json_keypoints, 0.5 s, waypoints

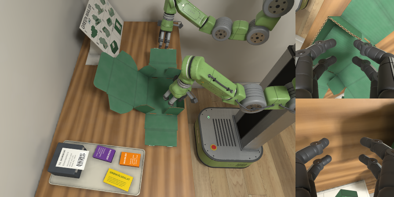R 556 -288 73, 14 24 -96, 0 97 24, 55, tips 18 -35 146, 18 35 146, -18 36 146, -18 -35 147. L 515 136 113, 15 -12 -98, 80 59 6, 30, tips 18 23 147, 18 -23 147, -18 -23 146, -18 23 146. Base. Camera 625 634 867, 1 -55 -83, -100 -2 0
{"right": {"points": [539.2, -317.4, 188.2, 556.1, -324.5, 63.8, 555.8, -252.1, 82.1], "thumb": [18.5, -35.3, 146.4], "index": [18.4, 35.4, 146.2], "middle": [-18.4, 35.6, 146.3], "ring": [-18.4, -34.9, 146.5]}, "left": {"points": [496.8, 150.2, 230.5, 535.4, 151.1, 114.1, 495.2, 121.5, 111.3], "thumb": [18.2, 22.9, 146.8], "index": [18.4, -23.1, 146.6], "middle": [-18.4, -23.2, 146.4], "ring": [-18.4, 23.0, 146.4]}, "base": [0.0, 0.0, 0.000]}

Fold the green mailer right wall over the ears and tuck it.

{"right": {"points": [539.2, -317.6, 188.3, 556.1, -324.8, 63.9, 555.8, -252.1, 82.2], "thumb": [18.5, -36.0, 146.6], "index": [18.4, 35.3, 146.3], "middle": [-18.4, 35.8, 146.5], "ring": [-18.4, -35.9, 146.5]}, "left": {"points": [540.7, 161.4, 226.1, 570.2, 176.2, 108.1, 552.9, 129.3, 108.5], "thumb": [18.2, 23.3, 146.1], "index": [18.4, -23.0, 146.6], "middle": [-18.4, -23.7, 145.9], "ring": [-18.4, 23.4, 146.3]}, "base": [0.0, 0.1, 0.000]}
